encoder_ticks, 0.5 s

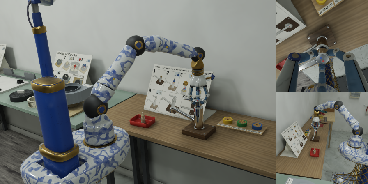R joints 10 41 -23 74 16 69 111, 562 -225 965, -1 0 -100, -82 -57 1, 30, tips 0 -22 146, 20 12 145, -20 12 146. Torso joints 514. Camera -853 -1123 1659, 69 64 -35, 66 -75 -9
2166,2515,1788,2892,2227,2827,3312,30,0,-22,146,20,12,145,-20,12,146,514

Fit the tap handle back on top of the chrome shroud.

2167,2524,1790,2902,2231,2809,3309,16,0,10,126,-17,-9,116,19,-11,113,514
